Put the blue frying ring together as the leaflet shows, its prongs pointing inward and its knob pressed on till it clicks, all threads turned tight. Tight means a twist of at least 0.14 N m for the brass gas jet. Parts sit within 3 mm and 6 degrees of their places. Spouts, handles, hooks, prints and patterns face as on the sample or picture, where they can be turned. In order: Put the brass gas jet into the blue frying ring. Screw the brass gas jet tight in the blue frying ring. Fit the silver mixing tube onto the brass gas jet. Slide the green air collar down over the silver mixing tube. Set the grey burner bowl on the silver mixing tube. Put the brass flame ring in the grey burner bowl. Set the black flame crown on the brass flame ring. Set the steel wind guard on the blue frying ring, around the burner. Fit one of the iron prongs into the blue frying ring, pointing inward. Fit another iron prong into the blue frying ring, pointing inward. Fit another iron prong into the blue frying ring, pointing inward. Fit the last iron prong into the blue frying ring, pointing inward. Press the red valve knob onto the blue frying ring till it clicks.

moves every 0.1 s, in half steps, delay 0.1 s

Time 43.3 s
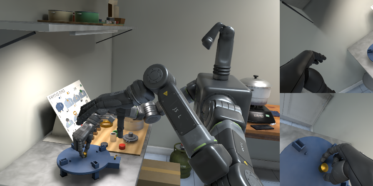C517 R446646485500600500437500422008t501530625i531562625m506545570r490541562l478540556e523616546 L478574404471595505594530485096t515512623i521394624m504394625r487393622l472396602e554579345

Rt513517497i491484494
Rt515511499i493487496
Rt515511498
Ri494487494
Rt514514496i493486493
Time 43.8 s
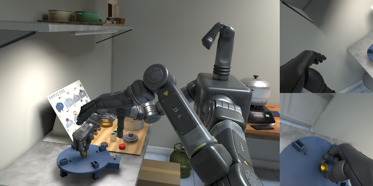C517 R446646486500600500437500422004t505533625i528559626m506545570r490541562l478540556e523615546 L479574404471595505594530485096t515512623i521394624m504394625r487393622l472396602e554579345

Rt514515495i493485493
Rt513517493i494484493
Rt511519493
Rt509520493i497483493
Rt507520493
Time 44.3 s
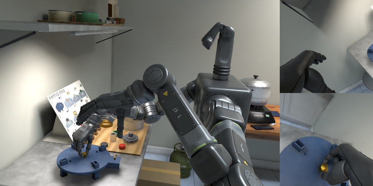C517 R446646485500600500437500422009t515529625i519562625m506545570r490541562l478540556e523616546 L478574404471595505594530485096t515512623i521394624m504394625r487393622l472396602e554579345

Rt501499499i497502500
Rt499496499i499504500
Rt498496500i499505500
Rt495497500i504503500
Rt489500500i510500500
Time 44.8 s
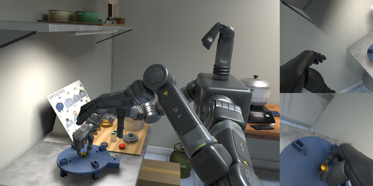C517 R446646485500600500437500422014t518526624i515566625m506545570r490541562l478540556e523616546 L479574404471595505594530485096t515512623i521394624m504394625r487393622l472396602e554579345

Rt484505500i514495500
Rt486507500i512493500
Rt495509500i504491499
Rt506513499i496487497
Rt513517498i492484495
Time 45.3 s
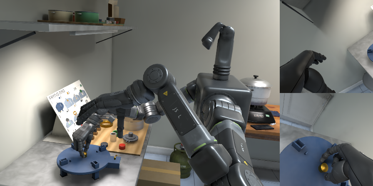C517 R446646486500600500437500422006t500532625i531561625m506545570r490541562l478540556e523616546 L478574404471595505594530485096t515512623i521394624m504394625r487393622l472396602e554579345

Rt515511498
Rt515511498
Rt515512497i494487494
Rt514513496i493486493
Rt514515495i492486493
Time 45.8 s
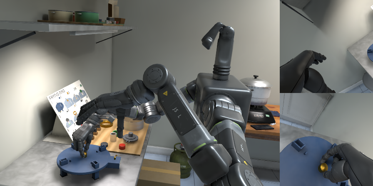C517 R446646486500600500437500422004t506533625i528559625m506545570r490541562l478540556e523615546 L478574404471595505594530485096t515512623i521394624m504394625r487393622l472396602e554579345

Rt514516494
Ri494484494
Rt512519493
hold
Rt504500500i498500500
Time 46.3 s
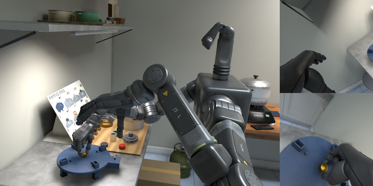C517 R446646485500600500437500422010t514529625i517563626m506545570r490541562l478540556e523616546 L478574404471595505594530485096t515512623i521394624m504394625r487393622l472396602e554579345

Rt502497500i499503500
Rt502496500i499504500
Rt498497499i501503499
Rt492499499i507501499
Rt485503500i512497500
